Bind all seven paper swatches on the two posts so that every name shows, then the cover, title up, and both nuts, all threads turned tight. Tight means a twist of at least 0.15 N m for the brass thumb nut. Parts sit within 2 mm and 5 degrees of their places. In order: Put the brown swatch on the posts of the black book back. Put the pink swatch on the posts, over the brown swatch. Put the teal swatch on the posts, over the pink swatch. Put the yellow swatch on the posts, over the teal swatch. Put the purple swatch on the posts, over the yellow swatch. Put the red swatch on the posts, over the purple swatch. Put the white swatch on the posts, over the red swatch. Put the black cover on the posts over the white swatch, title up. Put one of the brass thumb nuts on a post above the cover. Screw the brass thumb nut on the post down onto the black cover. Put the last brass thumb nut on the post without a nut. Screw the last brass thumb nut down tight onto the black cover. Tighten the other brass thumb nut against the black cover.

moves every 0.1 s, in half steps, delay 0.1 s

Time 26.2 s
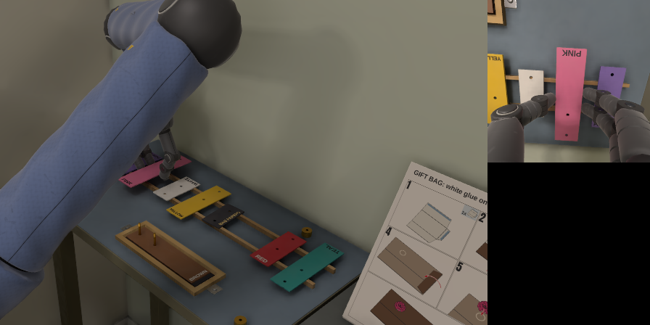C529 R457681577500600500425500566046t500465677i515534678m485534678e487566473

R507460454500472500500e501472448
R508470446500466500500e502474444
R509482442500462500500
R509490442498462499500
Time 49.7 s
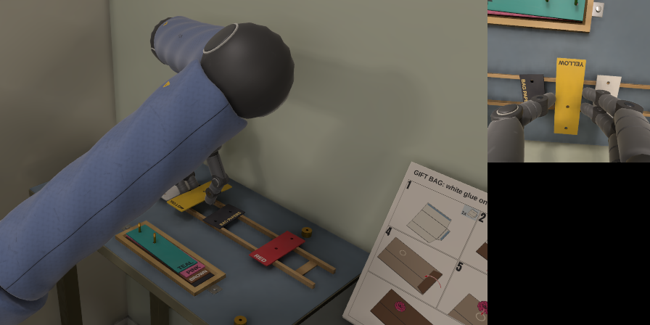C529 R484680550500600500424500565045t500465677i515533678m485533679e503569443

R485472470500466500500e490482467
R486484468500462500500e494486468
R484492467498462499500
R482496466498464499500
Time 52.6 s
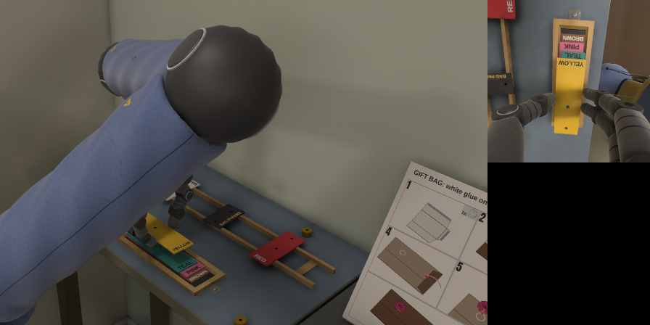C529 R468679511500600500431500428045t500465677i515533678m485533679e498562408

R494504498
R496504501
R497504501
R498504499
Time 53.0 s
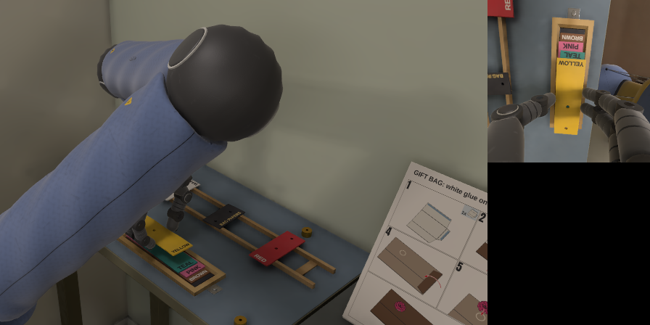C529 R467681510500600500432499427045t500465677i515533678m485533679e499562409

R498506499
R497510501
R497512501
R497514501
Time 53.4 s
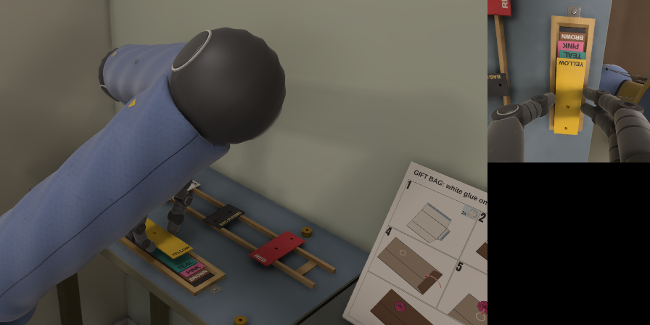C529 R467683510500600499432499427045t500465677i515533678m485533679e500563410

R496512501
R496510499
R498506499
hold
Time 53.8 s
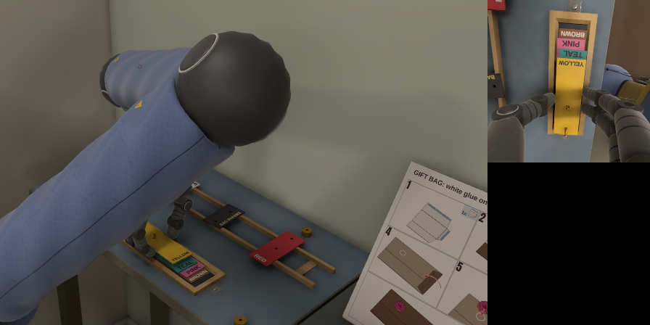C529 R467686510500600499432499427045t500465677i515533678m485533679e501564411

hold
hold
Rt500501500
Rt500501500m500499500
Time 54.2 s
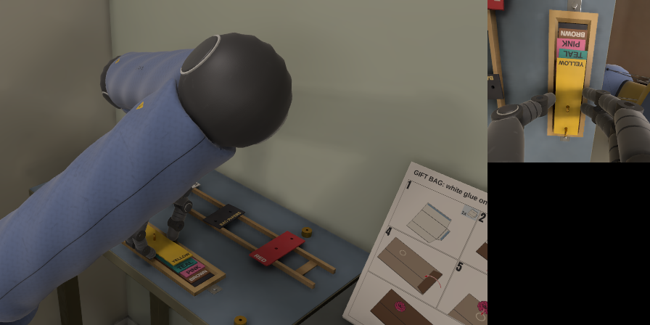C529 R467686510500600500432499427045t500465677i515533678m485533679e501564411

Rt500498500i500502500m500502500
Rt500497500i500503500m500503500
Rt500495500i500505500m500505500
Rm500505500
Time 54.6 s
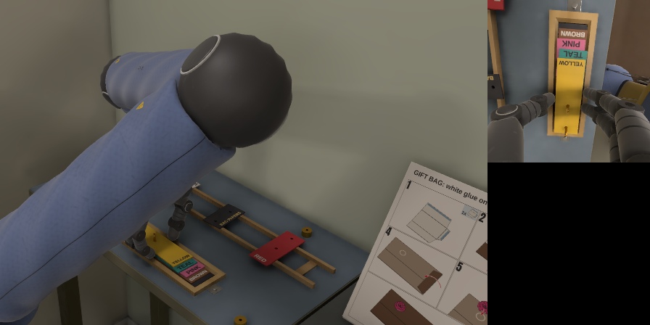C529 R467686510500600500432499427051t500462677i515536678m485536679e501564411

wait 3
Rm500500499
hold
hold
R497484501
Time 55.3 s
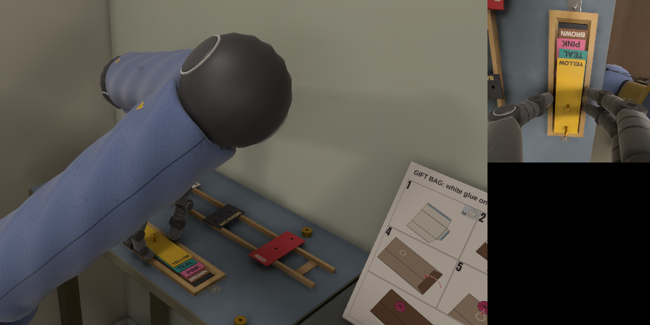C529 R467686510500600500432499427056t500460677i515538678m485539678e501564411

R497472501
R496464501
R495462502501498498500e484486484
R492466518501490498500e482482502
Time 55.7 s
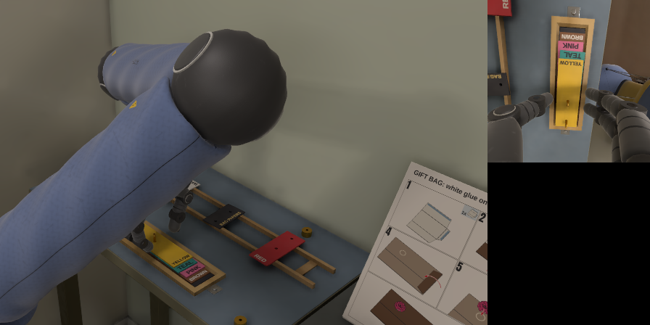C529 R467680511500600500432500427056t500460677i515538678m485539678e498562408

R487472538500480500500e485484526
R483480556500470500500e488486549
R480484565500464500500e488486559
R477490568500462500500e486488565
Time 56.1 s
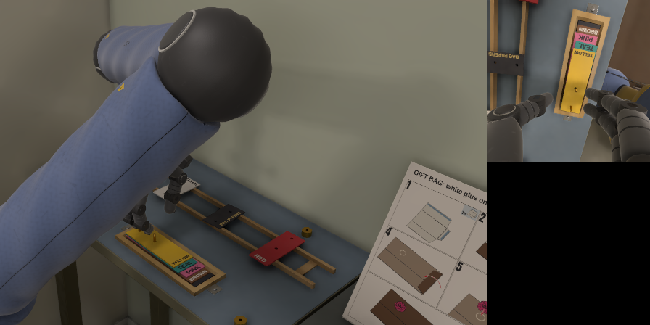C529 R464675521500600500448500415056t500460677i515538678m485539678e495558418

R477494568500464500500e486492565
R477498568500464500500e486494565
R477498568500462500500e486494565
R477498568502462501500e484494564
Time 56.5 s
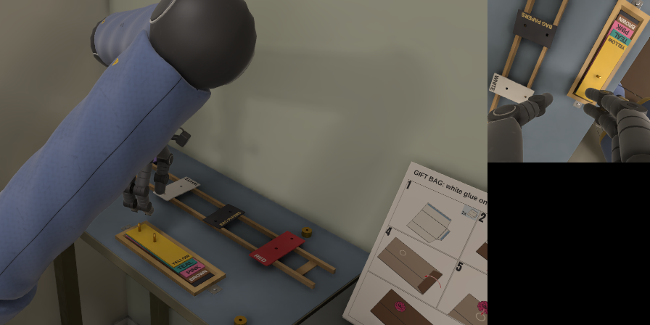C529 R460675535500600499473499404056t500460677i515538678m485539678e490555433

R477498568502462501500
R479498569500462500500
R479498569501462498500
R477498568503464499500
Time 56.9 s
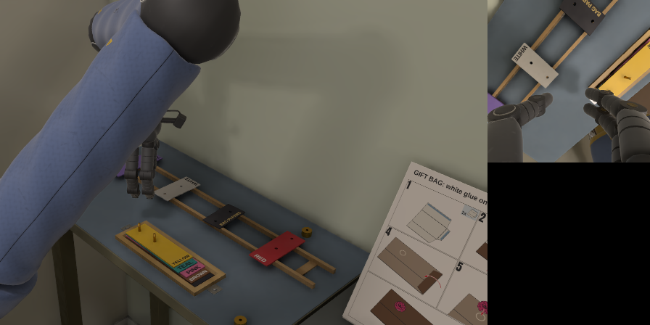C529 R456675550500600499502499400056t500460677i515538678m485539678e485554448

R477498568502464501500e472496556
R477498568500462500500
R477498568500462500500
R477498568502462501500
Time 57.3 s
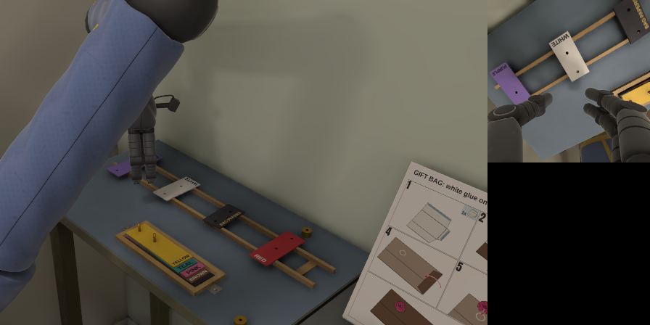C529 R451675565500600499529499404056t500460677i515538678m485539678e478553461

R479500569502462501500
R479500569503464499500
R477502568501464498500e457500557
R477508568500462500500e456504559
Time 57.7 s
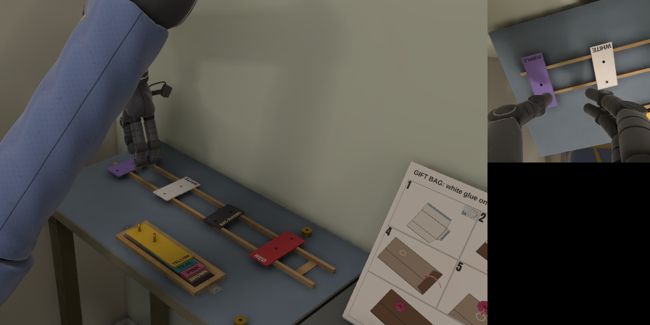C529 R447675579500600499554499416056t500460677i515538678m485539678e470553473

R477516566502462501500
R481528555502470501500
R486534540502480501500
R492522518503490499500
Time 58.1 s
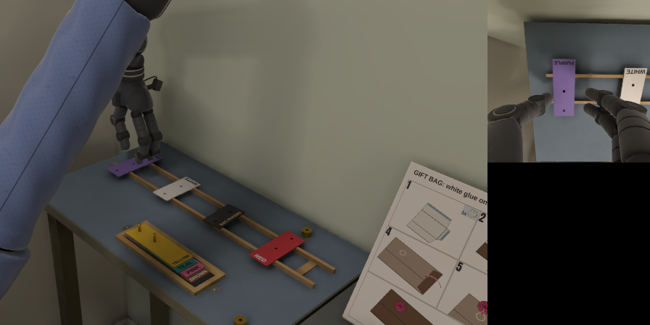C529 R444681591500600499572500430056t500460677i515538678m485539678e464556485

R496506505503496499500
hold
hold
hold
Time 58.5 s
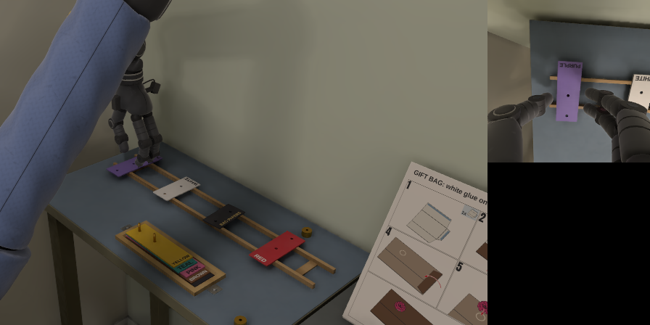C529 R443682592500600500573500432056t500460677i515538678m485539678e464556485

hold
hold
R500498500
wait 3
R496504505
R496508511
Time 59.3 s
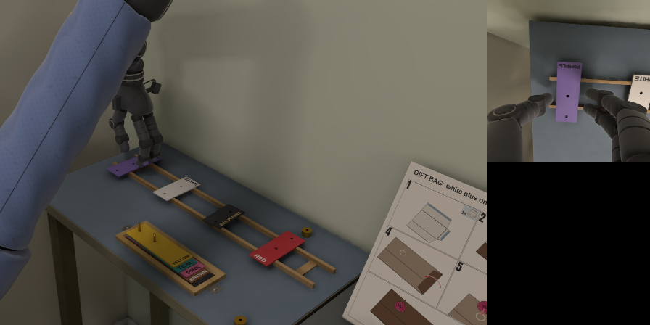C529 R444682592500600500573500431056t500460677i515538678m485539678e464556486

R497516509
R498520506
R498520499
R498514499
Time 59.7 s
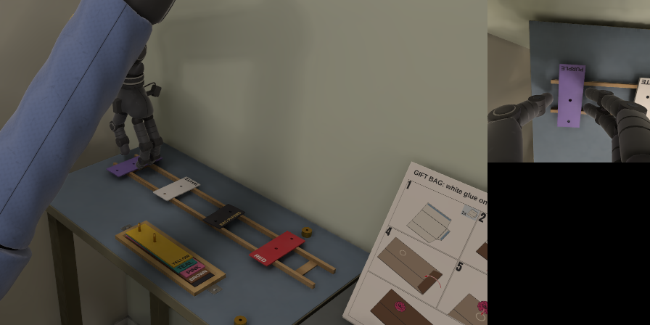C529 R443686594500600500573500431056t500460677i515538678m485539678e465559488

R498508499
R498506499
hold
hold
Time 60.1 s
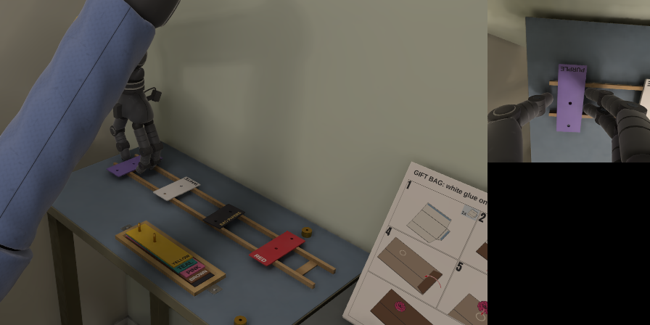C529 R443688593500600500573500431056t500460677i515538678m485539678e465559489

hold
Rt500506500i500495500m500496501
hold
Rt500506500i500495500m500495500
Rt500506500i500495500m500494500
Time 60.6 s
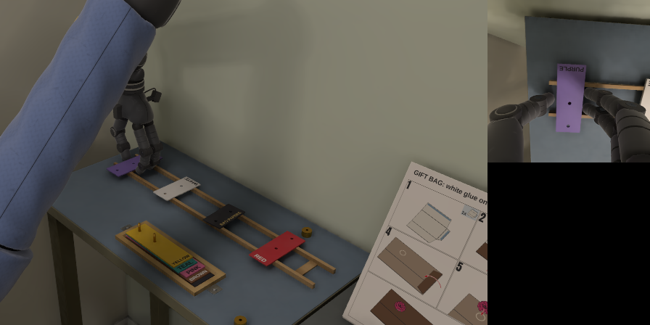C529 R443688593500600500573500431048t500465677i515535678m485536679e465559489

Rt500501500i500499500m500494500
Rt500502499m500499499
Rm500500499
hold
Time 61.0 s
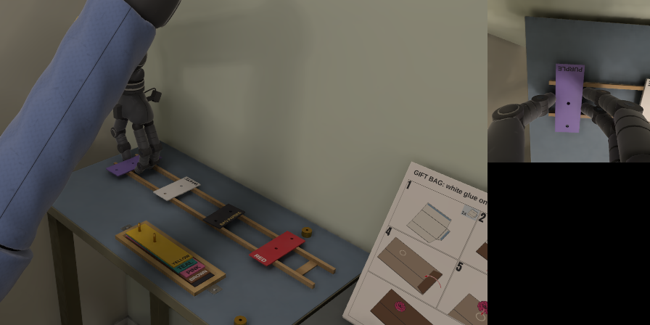C529 R444688593500600500573500431046t500465677i515534678m485534678e465559489

hold
hold
R497494501
R497486501
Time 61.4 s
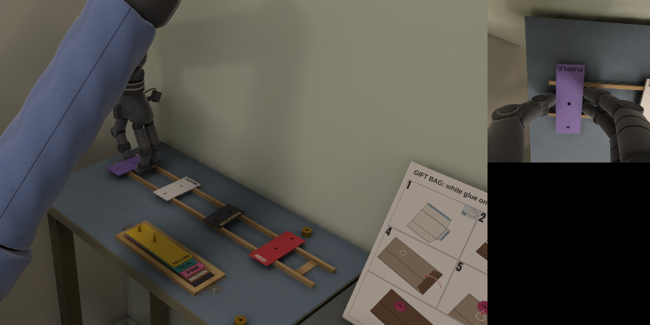C529 R444688593500600500573500431046t500466677i515534678m485535678e465559489

R498476499
R498466495
R502458482498510499500
R508454465498520499500
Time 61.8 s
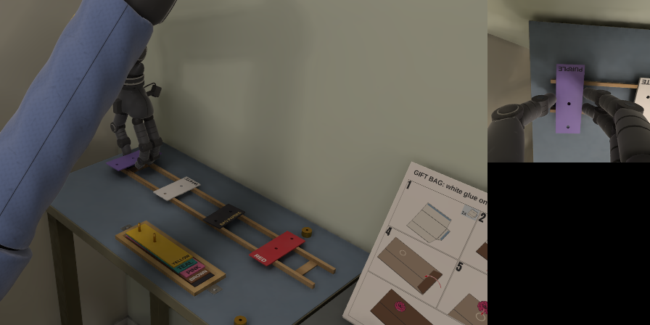C529 R444682593500600500572500431046t500466677i515534678m485535678e464556486

R514460448500530500500
R516470436500534500500
R518482430500538500500e540492440
R518490430500538500500e540496440
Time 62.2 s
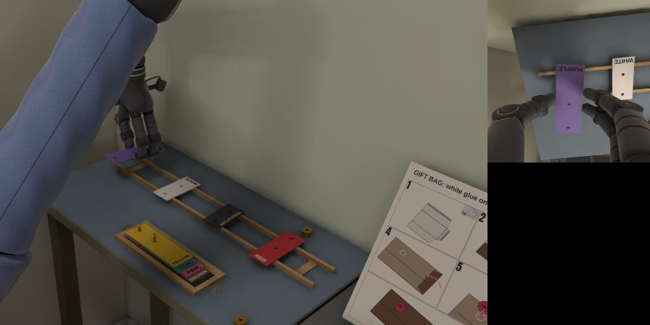C529 R447675581500600500555500416046t500466677i515534678m485535678e471553473

R517496432500538500500e540500444
R515498431497538501500
R517498432497538501500
R516500434498538499500
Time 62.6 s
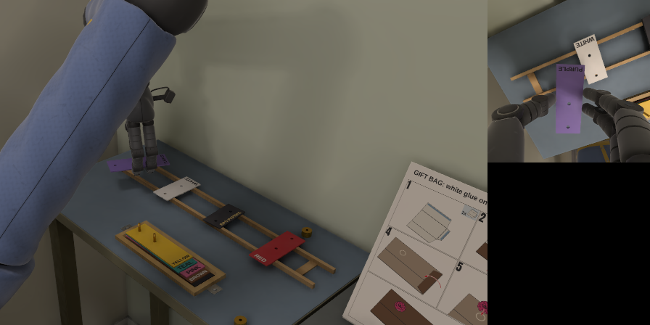C529 R451675566500600501529501404046t500466677i515534678m485535678e480554460

R517498432498538499500
R515498431500538500500e532506439
R517498432500538500500e528506438
R516498434498538499500e527508440
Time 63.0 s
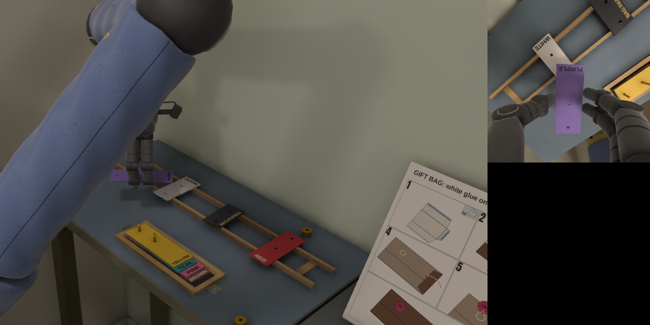C529 R455675552500600501501501400046t500466677i515534678m485535678e487555446

R516498434498538499500e527508440
R516498434498538499500e526508437
R517498432498538499500e524510436
R517498432498538499500e523512434
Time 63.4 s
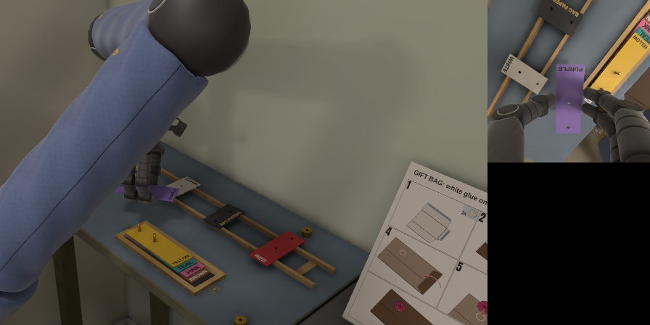C529 R459675537500600501473501404046t500466677i515534678m485535678e492557432

R516498434500536500500e521512433
R514500433500538500500e519512432
R515506431498538499500e519514432
R516512436497536501500e519520439
